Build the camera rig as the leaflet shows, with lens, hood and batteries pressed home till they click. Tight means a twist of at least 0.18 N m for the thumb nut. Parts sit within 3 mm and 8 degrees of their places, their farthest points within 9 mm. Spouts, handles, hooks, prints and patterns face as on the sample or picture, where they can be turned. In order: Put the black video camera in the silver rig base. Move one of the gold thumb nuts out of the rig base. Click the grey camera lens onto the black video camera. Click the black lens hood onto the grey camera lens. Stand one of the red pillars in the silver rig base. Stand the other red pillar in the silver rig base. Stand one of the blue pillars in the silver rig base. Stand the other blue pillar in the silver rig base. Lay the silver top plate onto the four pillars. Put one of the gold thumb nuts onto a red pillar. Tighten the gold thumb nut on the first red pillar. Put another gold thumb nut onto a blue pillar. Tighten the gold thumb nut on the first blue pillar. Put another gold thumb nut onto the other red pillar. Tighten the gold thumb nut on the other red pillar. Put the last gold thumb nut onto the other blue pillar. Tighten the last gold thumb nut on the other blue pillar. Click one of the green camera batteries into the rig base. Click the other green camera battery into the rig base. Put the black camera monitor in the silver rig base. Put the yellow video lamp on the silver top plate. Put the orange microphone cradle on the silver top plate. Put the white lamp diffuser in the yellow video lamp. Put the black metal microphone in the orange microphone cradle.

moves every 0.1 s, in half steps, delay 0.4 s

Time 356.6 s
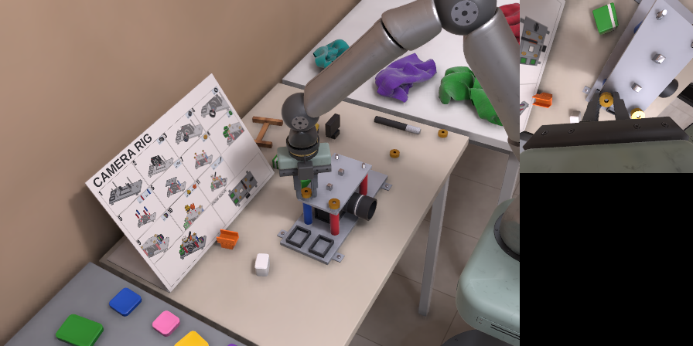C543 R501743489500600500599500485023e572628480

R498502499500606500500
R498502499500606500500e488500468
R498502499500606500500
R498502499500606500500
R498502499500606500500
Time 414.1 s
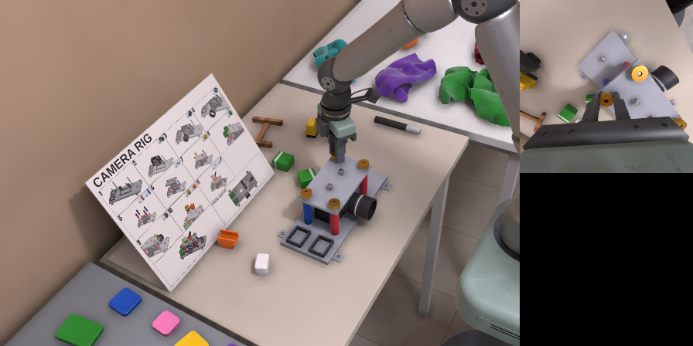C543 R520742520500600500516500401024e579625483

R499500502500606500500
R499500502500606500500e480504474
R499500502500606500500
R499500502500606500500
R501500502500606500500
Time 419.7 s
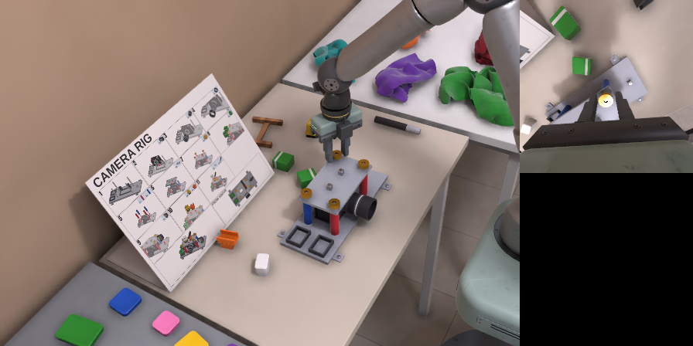C543 R520743520500600500580500561033e587627496

hold
hold
R502500501500532500500
R502500501500564500500
R502500501500586500500
R502500501500598500500
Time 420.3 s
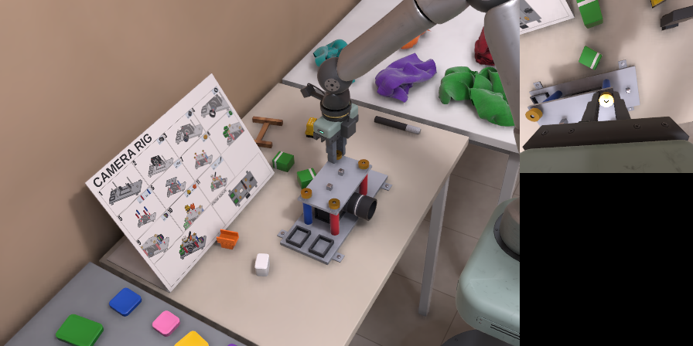C543 R520743520500600500566500575025e588628497

R502500501500604500500
R502500501500606500500
R500500500500604500500
R500500500500604500500
R500500500500604500500
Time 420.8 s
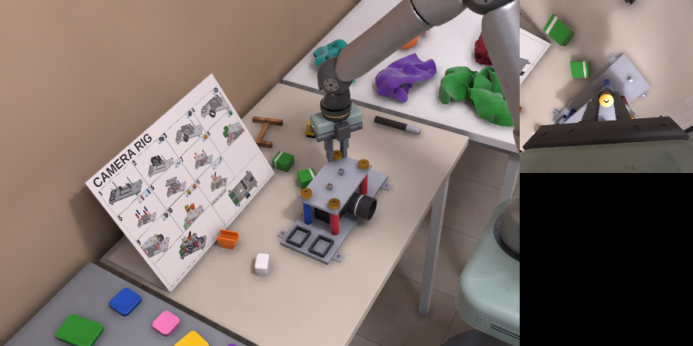C543 R520743520500600500599500515025e584626492

R500500500500604500500
R500500500500602500500
R499500502500602500500
R499500502500602500500
R499500502500604500500
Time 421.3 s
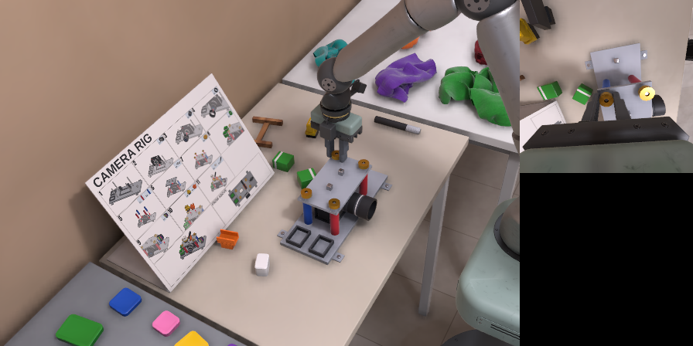C543 R520743520500600500566500425025e581626486

R499500502500604500500
R499500502500602500500
R499500502500602500500
R499500502500604500500
R499500502500604500500
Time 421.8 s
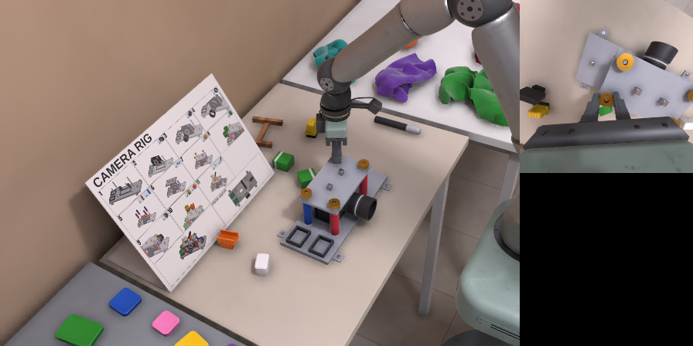C543 R520743520500600500473500404025e577626480

R499500502500604500500
R501500502500604500500
R501500502500602500500
R501500502500602500500
R501500502500604500500
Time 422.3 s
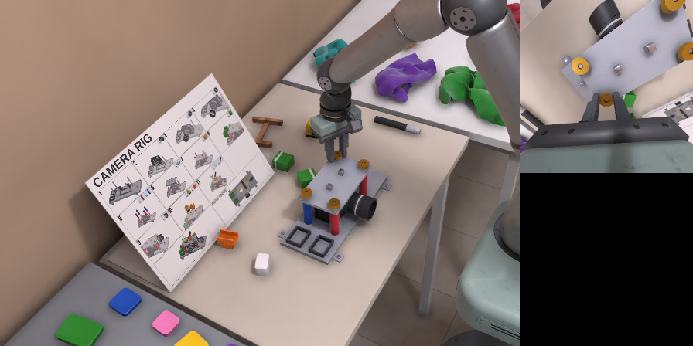C543 R520743519500600500405500470025e573626475

R501500502500604500500
R501500502501602498500e477508469
R501500502501602498500
R501500502501602498500
R501500502500590500500
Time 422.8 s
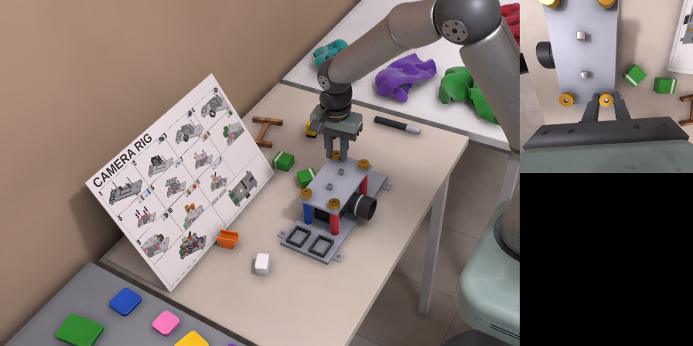C543 R520743519499600499422500563025e569627469

R501500502500572500510
R501500502500542500508
R502500501501514498500
hold
hold
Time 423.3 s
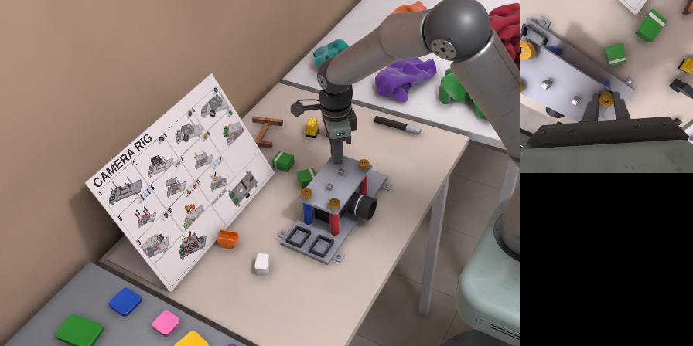C543 R520743520499600500502500600025e564629462

hold
R500500500500472500500
R500500500500442500500
R500500500500424500500
R500500500500414500500
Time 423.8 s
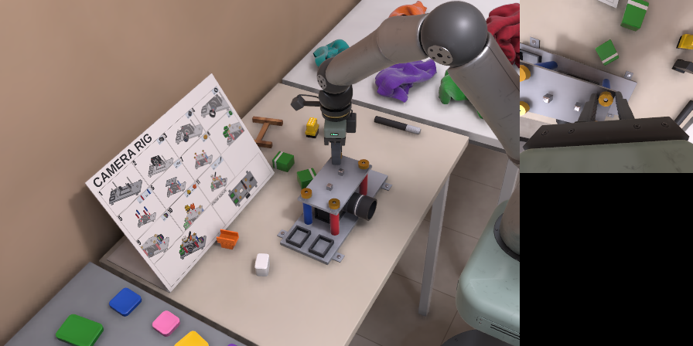C543 R520743520500600500515500599033e563630462

R500500500500408500500
R500500500500408500500
R500500500500408500500
R500500500498410499500
R500500500498420499500
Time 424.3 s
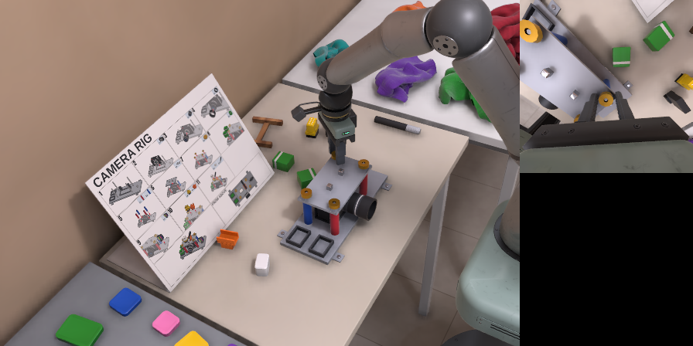C543 R520743520500600500453500588033e567628467

R500500500500434500467
R500500500500462500500
R500500500500488500500
hold
hold
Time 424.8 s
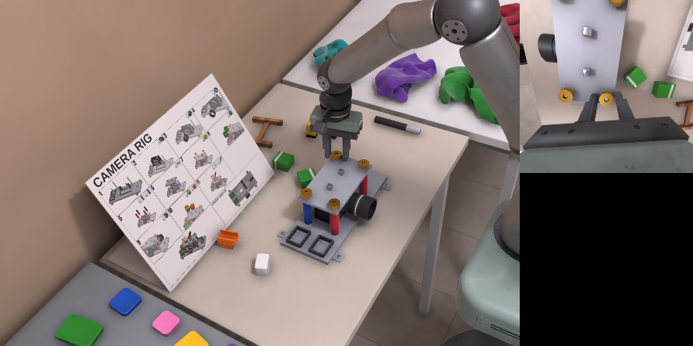C543 R520743520500600500403500525033e571626472

hold
R500500500500526500500
R500500500500552500500
R500500500500570500500
R500500500500578500500
R500500500500574500500
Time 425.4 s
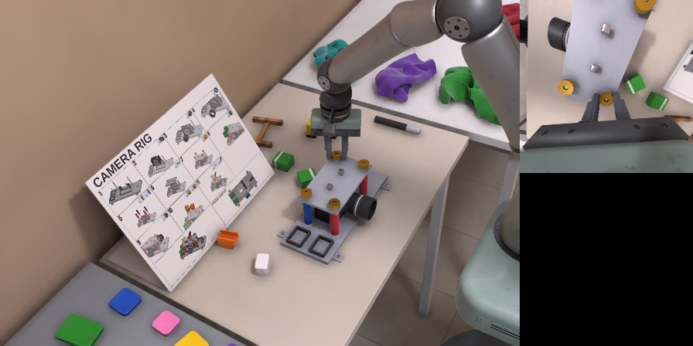C543 R520743520500600500401500517025e571627472

R500500500500560500500
R500500500500534500500
hold
hold
R500500500500520500500
